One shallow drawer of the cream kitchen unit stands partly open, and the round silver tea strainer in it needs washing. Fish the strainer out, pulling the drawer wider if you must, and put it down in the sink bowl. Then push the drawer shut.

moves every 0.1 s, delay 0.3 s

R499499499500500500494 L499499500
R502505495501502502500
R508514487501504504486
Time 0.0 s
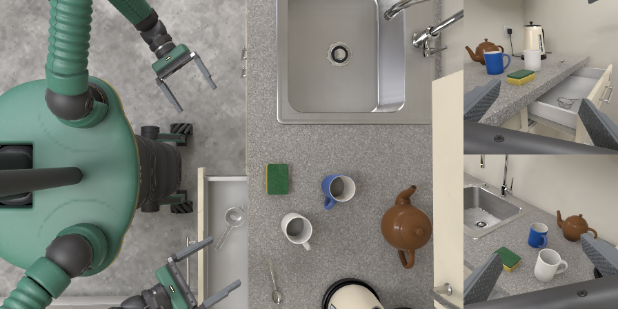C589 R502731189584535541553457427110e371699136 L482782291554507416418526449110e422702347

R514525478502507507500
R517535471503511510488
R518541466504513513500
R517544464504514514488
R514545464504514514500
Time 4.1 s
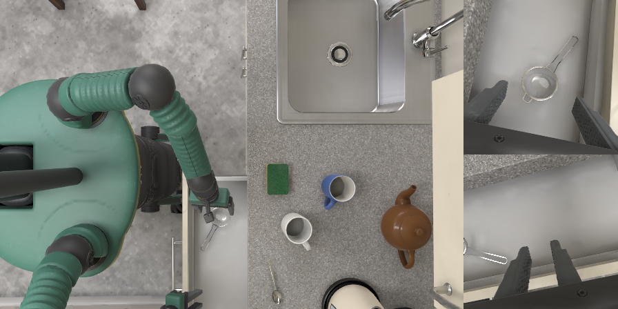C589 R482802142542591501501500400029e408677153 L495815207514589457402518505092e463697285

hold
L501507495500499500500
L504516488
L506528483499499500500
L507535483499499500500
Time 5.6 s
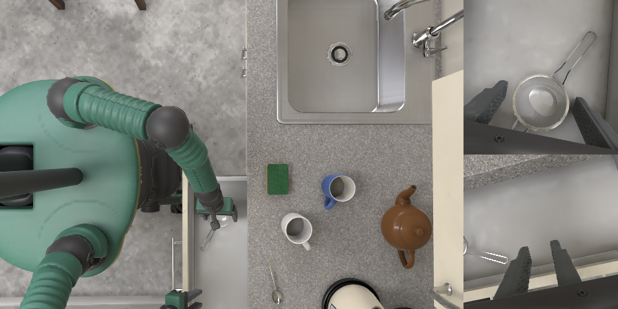C589 R482801142542591501501500400029e407677154 L498837198514589457401517503092e469711266

hold
hold
hold
hold
L499493501
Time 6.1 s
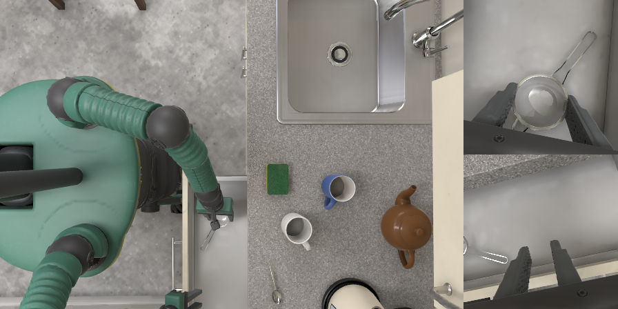C589 R482801142542591501501500400029e407677154 L498837198514589457401517503066e469711266

L499483501
L499470501
L499458502e494481526
L499451506499500500500e491478532
L498450512e490479538
L499452520498500500500e489481543
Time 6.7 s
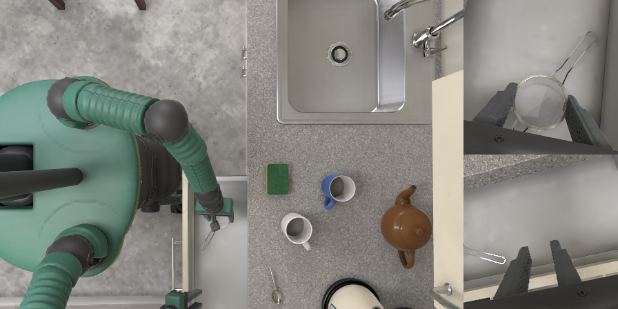C589 R482801142542591501501500400029e407677153 L498831198514589457402517503066e469707270

L499455527498500500500e487483547
L499457531497500500500
L499458533497501500500
L499459533497501500500
L499461532498500500500
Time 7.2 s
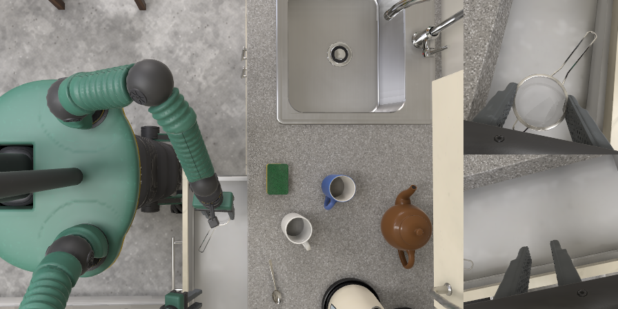C589 R482801142542591501501500400029e407677153 L498808204515589456402518503066e462695290

L499467528498500500500
L500475521
L500484513499500500500
L500492506499500500500
hold
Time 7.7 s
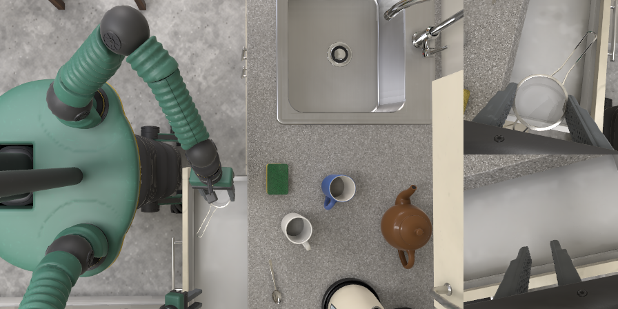C589 R482801142542591501501500400029e407677153 L498786221516586452402519502066e450691313

hold
hold
hold
B503503500
B511512500
B521523500
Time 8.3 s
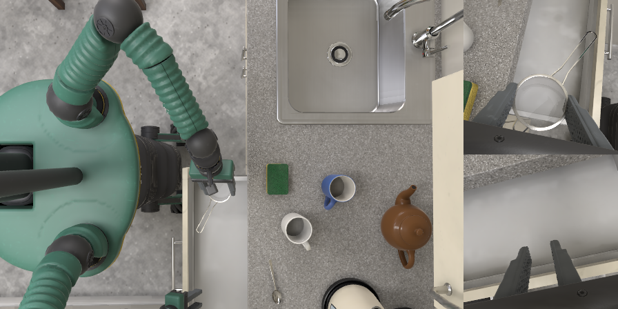C589 R482801142542591501501500400029e407677153 L498782225516586451402519502066e448691317

R502497505499500500500 B530533500
R503497507 B534538500
R501497506 B534537500
B528530500
B519520500
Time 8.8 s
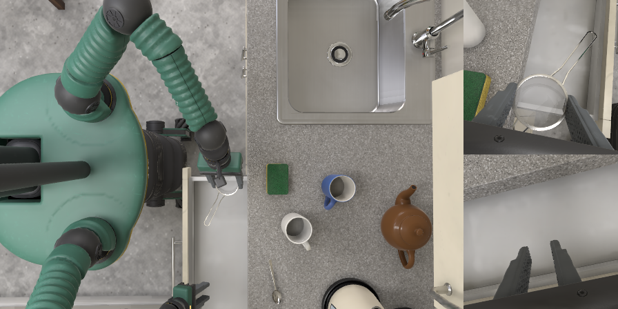C589 R487802147542591501501501400029e416676163 L504782230517586452402520502066e456691327

L495497492
hold
hold
hold
hold
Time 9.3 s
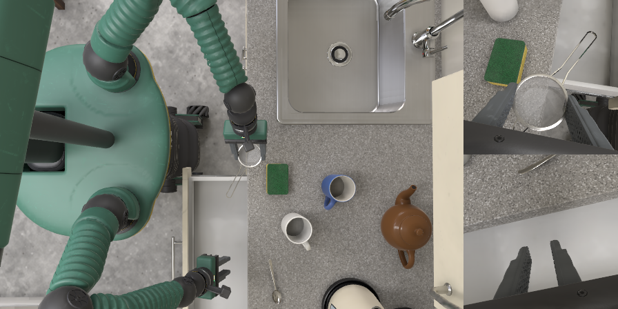C589 R503801167542591499501499400029e428677176 L520782250516585450402519502066e469691340

hold
hold
hold
hold
hold
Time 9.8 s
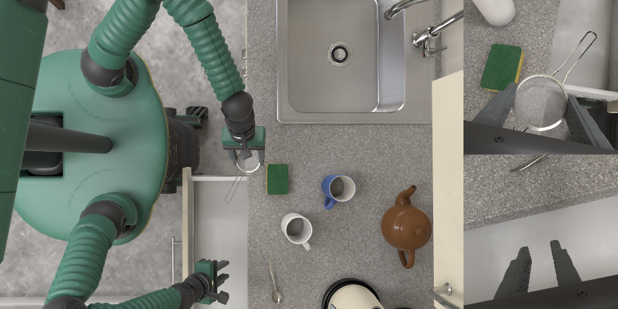C589 R502801164542591501501500400029e428677176 L519782246516586452402519502066e468691340

hold
L507499510500496500500
L516500522500492500500
L526501533500488501500
L533501541501484501500
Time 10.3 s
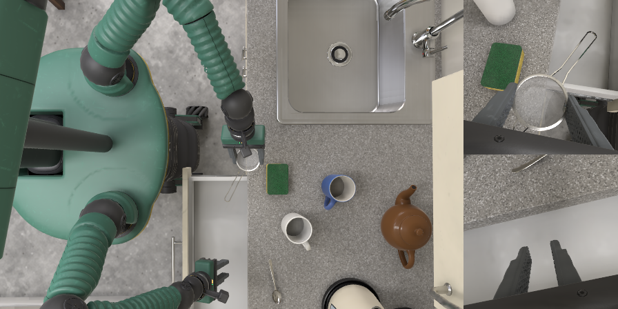C589 R502801165542591500501500400029e428677176 L519782247516586451402519502066e468691340

L537501546502482501500
L537502546502482501500
L537502546501482501500e498500502
L537501546501482500500
L537501546502482500500
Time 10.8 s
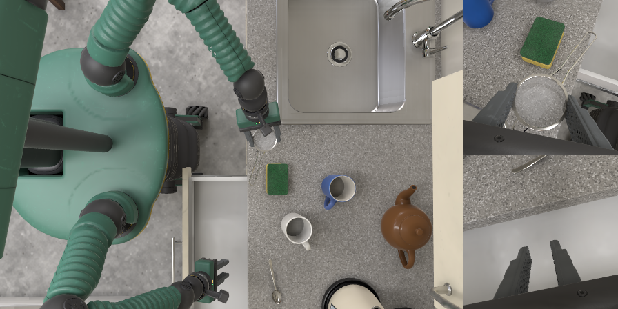C589 R502801165542591500501500400029e428677176 L531783262524586456403518483066e466691344

L534501543502483501500
L521500527501489500500
Re505498505 L507499510
hold
Re507497507 L498498500
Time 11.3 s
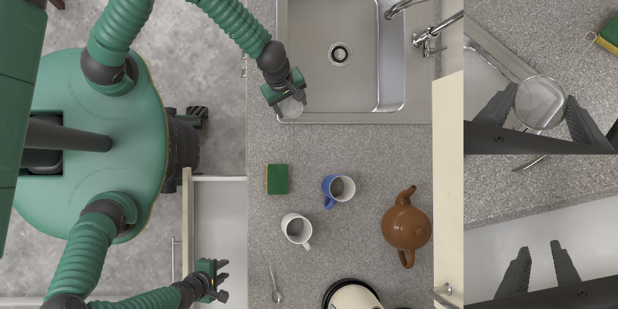C589 R502801165542591500501500400029e428677176 L552785288535588468415516451066e467693346

hold
Re507497507
hold
Re508497508
Re509497509
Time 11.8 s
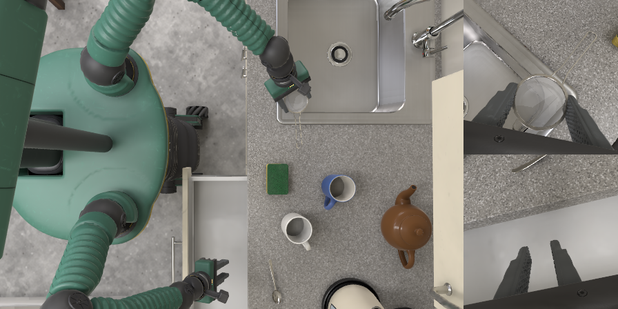C589 R502801165542591500501500400029e430676178 L554785290537588470417517447066e467693345

Re509497510
Re508498509
Re509498509
Re510498510
Re510498510
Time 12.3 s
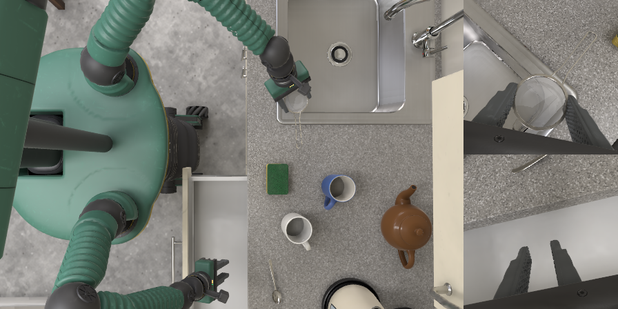C589 R502801165542591500501500400029e433674182 L554785290536588470417517448066e467693345

Re510499510
Re510499510
Re510499510
Re510500510
R498499500e509500509 L500499502
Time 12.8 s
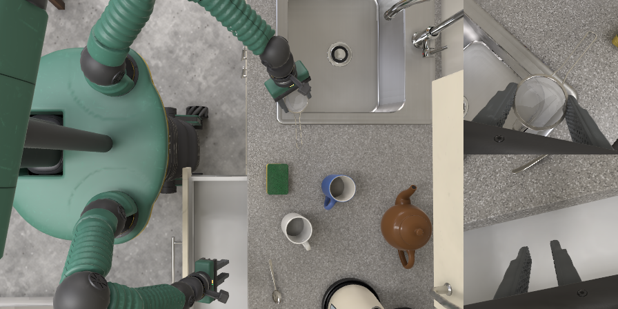C589 R502801165542591500501500400029e438673188 L555785290536588470417517448066e467693345

R492501498502500503500e508501504 L513499517500494501500
R484503497505500506500 L527501535501486501500
R475506494508500509500 L535502544501483501500
R466509491511500511500 L536503545501482500500
R457511488512500513500 L536507544501482500500
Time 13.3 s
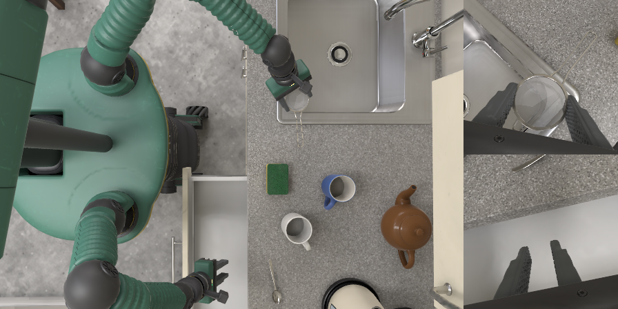C589 R501801165541591502501501400029e442673192 L557785293537588471418516445066e467694346

R451513486511500513500 L536513542502483500500
R449513485509500511500 L533523538502485500500
R449513484506500508500 L530533533502488500500
R451513483500500502500 L525542524501491499500e524531493
R454513482493500496500 L519548515501494499500
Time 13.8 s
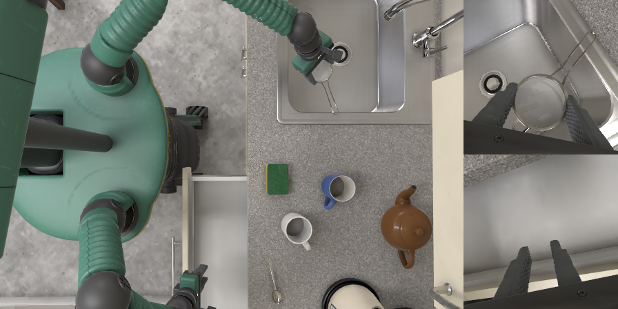C589 R483806159523596518499519402029e447676185 L576790316541590485439515423066e476702345

R460514482489500492500 L513551507501496498500
R466516484487500490500 L509553502
R473526487488500488500 L508554500
R479536489490500487500 L507552500
R488543492493500487500 L506543499
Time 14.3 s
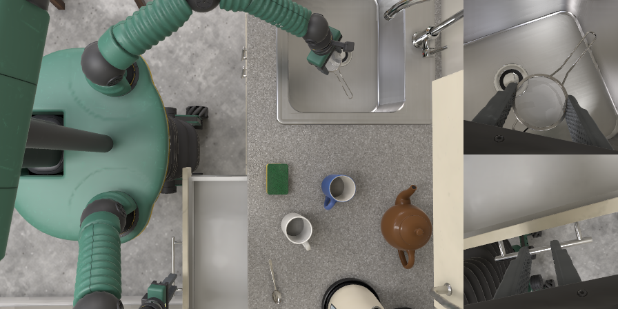C589 R461813151521596517498518402029e440679175 L587810327542590492450516415066e488719343

R496545495495500488500 L503532499
R501537498497500491500 L501523498
R502526499498500494500 L500517499
R501513500 L500510500499501499500
hold
